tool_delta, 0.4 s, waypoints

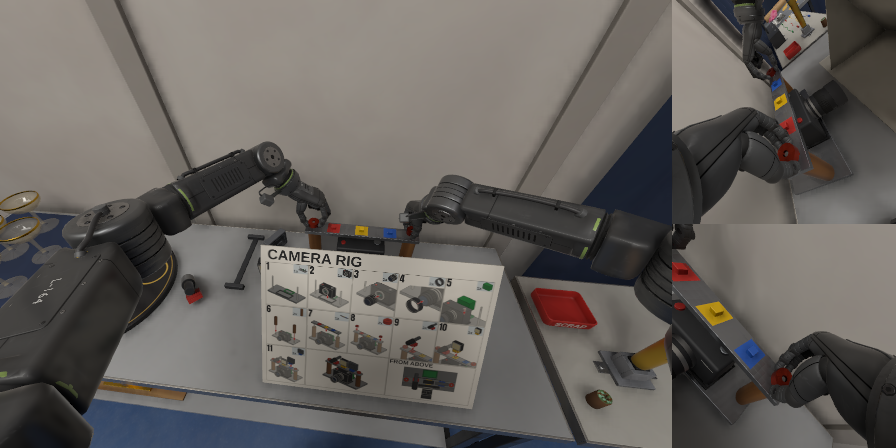R 186 482 471, 0 100 -1, -7 1 100, 19, tips 12 23 104, 20 53 105, 5 57 104, -9 36 47, -18 35 43. L -58 481 501, 0 100 0, -100 0 -8, 21, tips 13 -22 104, 20 -55 105, 5 -56 105, -9 -36 47, -18 -35 42. Base. Camera 1432, 0 70 72, 100 0 0

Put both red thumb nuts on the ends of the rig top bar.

R500502502499499531502t500499500i500502500m500501500r500500500l501499501 L500500501500499508506t500503500i500496500m500496500r500501500l500500500 B500500500
